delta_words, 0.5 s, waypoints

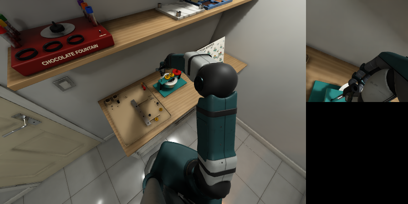R 75 569 621, 0 100 2, -18 -2 98, 9, tips 15 34 124, 24 60 125, 6 57 125. Base. Head 26 58. Camera 782, 0 85 53, 100 0 0

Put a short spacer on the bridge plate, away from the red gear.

R right 1 down 13 near 2 tipaway 1 close 9t503522491i498490496m500489495 B500500500 E499500
